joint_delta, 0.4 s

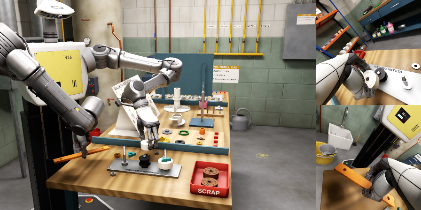R joints 101 37 -128 100 -31 55 48, 425 -80 854, 0 0 -100, -98 20 0, 23, tips 15 30 134, 26 69 135, 7 69 135, -11 47 60. L joints 63 57 -83 130 30 -74 89, 576 133 877, 0 0 -100, -99 14 0, 48, tips 13 -19 134, 26 -82 135, 7 -83 135, -11 -46 60. Torso joints 693. Base. Camera 1366 -557 1324, -70 67 -26, 69 72 -1

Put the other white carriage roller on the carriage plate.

R500500500500500500500485t499520494i499489497m499491497r500499500 L554489492522551579386485t501478495i498510498m500512497r500500500 B500500500
